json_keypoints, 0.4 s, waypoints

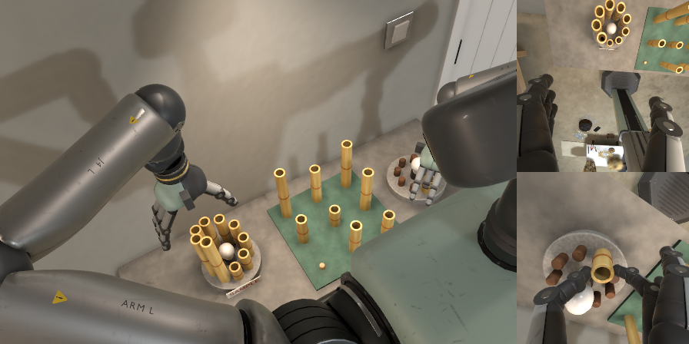R 464 -370 912, 0 1 -100, -54 84 0, 26, tips 0 -23 145, 23 82 144, 0 20 146, -23 82 144. L 438 283 1293, 0 0 -100, 0 -100 0, 126, tips 0 76 145, 23 -74 147, 0 -74 147, -23 -74 147. Base. Camera -39 272 1953, 60 -17 -78, -44 -89 -15
{"right": {"points": [463.4, -370.4, 1032.5, 476.2, -389.0, 912.4, 451.5, -350.4, 912.5], "thumb": [0.0, -23.3, 144.6], "index": [23.0, 81.7, 143.8], "middle": [0.0, 20.2, 146.1], "ring": [-23.0, 81.7, 143.8]}, "left": {"points": [438.3, 282.9, 1413.3, 438.0, 209.9, 1293.3, 437.9, 356.0, 1293.3], "thumb": [0.0, 75.7, 144.9], "index": [23.0, -74.0, 146.6], "middle": [0.0, -74.0, 146.6], "ring": [-23.0, -74.0, 146.6]}, "base": [0.0, 0.0, 0.000]}

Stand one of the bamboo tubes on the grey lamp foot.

{"right": {"points": [463.6, -370.6, 1030.5, 477.3, -390.6, 910.4, 450.6, -349.0, 910.7], "thumb": [0.0, -25.3, 144.9], "index": [23.0, 81.3, 144.0], "middle": [0.0, 22.5, 146.1], "ring": [-23.0, 81.3, 144.0]}, "left": {"points": [438.5, 282.8, 1413.3, 438.3, 209.8, 1293.3, 438.2, 355.9, 1293.3]}}
